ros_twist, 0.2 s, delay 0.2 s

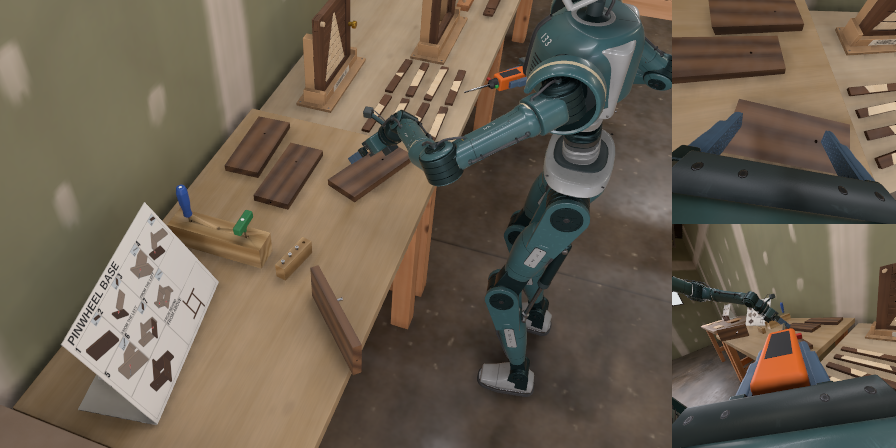R 221 -231 997, 70 71 0, 71 -70 0, 42. L 549 127 916, 58 -26 -77, -41 -91 1, 110. Base. Camera 45 1668 2240, 26 -66 -71, -94 -35 -2

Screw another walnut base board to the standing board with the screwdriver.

right_twist: {linear: {x: 0.000, y: 0.000, z: 0.000}, angular: {x: 0.00, y: 0.00, z: 0.00}}
right_gripper: {position: 0.032}
left_twist: {linear: {x: 0.000, y: 0.000, z: 0.000}, angular: {x: 0.00, y: 0.00, z: 0.00}}
left_gripper: {position: 0.110}
cmd_vel: {linear: {x: -0.018, y: -0.054}, angular: {z: -0.02}}
